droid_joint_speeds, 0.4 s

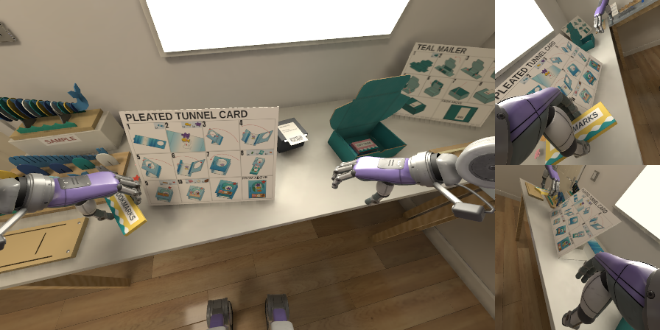R joints 89 101 -87 132 96 -37 -27, 332 -293 939, 0 0 -100, 65 76 0, 68, tips 15 5 125, 21 88 125, 4 88 125, -12 89 122. L joints 74 101 -74 132 98 -34 -28, 331 291 938, 0 0 -100, -64 77 0, 45, tips 15 -15 125, 21 -75 125, 4 -76 126, -12 -76 122. Torso joints 452. Base. Camera 151 -5 1328, 59 -4 -80, -7 -100 0

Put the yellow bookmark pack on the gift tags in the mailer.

[0.00, -0.01, 0.00, -0.01, 0.00, 0.00, 0.00, 0.28, 0.000, 0.000, 0.000, 0.000, 0.000, 0.000, 0.000, 0.000, 0.000, 0.000, 0.000, 0.000, 0.00, -0.01, 0.00, 0.00, -0.01, -0.01, 0.01, 0.68, 0.000, 0.000, 0.000, 0.000, 0.000, 0.000, 0.000, 0.000, 0.000, 0.000, 0.000, 0.000, 0.000, 0.005, -0.145, 0.045]
